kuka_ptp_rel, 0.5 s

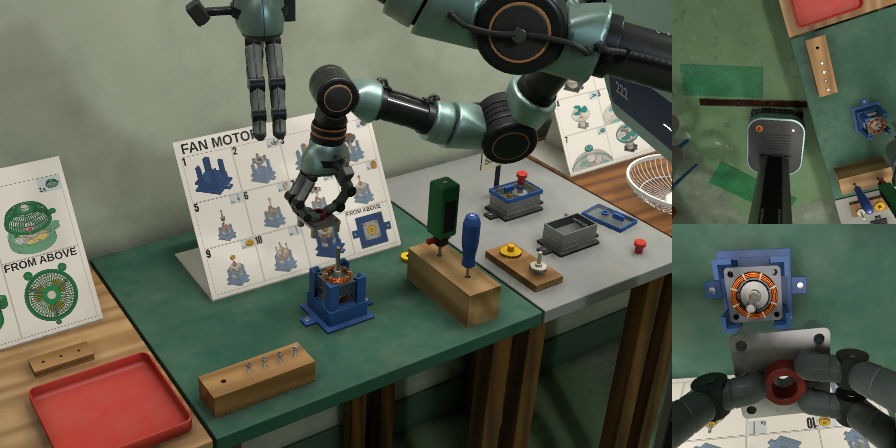R joints 15 21 96 21 -105 -19, 509 -350 190, 10 0 -100, 93 36 9, 15, tips 0 -18 129, 12 14 131, -12 15 131. L joints 95 -23 21 2 -115 115, 638 -15 545, 0 -1 -100, 1 -100 1, 126, tips 0 75 145, 12 -74 147, -12 -74 147. Torso joints 909. Base. Camera 745 1022 964, -17 -85 -49, -98 18 1

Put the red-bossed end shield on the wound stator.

R: PTP_REL {A1 -2.46, A2 1.58, A3 -0.47, A4 2.22, A5 1.31, A6 1.33}
R: GRIP(0.5)
R: SET_thumb({thumb_x 0.0, thumb_y -0.9, thumb_z 0.9})
R: SET_index({index_x 0.0, index_y -0.3, index_z -1.1})
R: SET_middle({middle_x 0.0, middle_y -1.1, middle_z -1.0})
L: PTP_REL {A1 -0.32, A2 -0.04, A3 0.62, A4 -0.14, A5 -0.32, A6 0.00}
